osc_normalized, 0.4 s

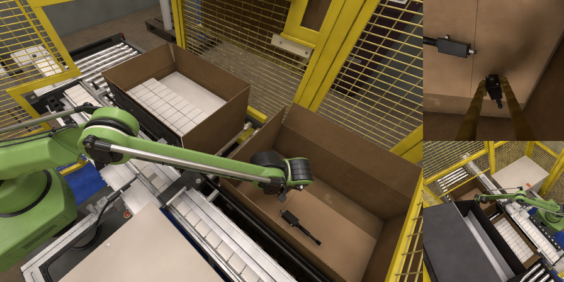R 776 -718 706, 21 9 -97, -39 92 0, 29. Camera 310 -747 1515, 45 42 -79, 68 -73 0

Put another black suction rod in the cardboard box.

[-0.003, -0.002, -0.003, 0.005, -0.009, -0.001, 0.00]
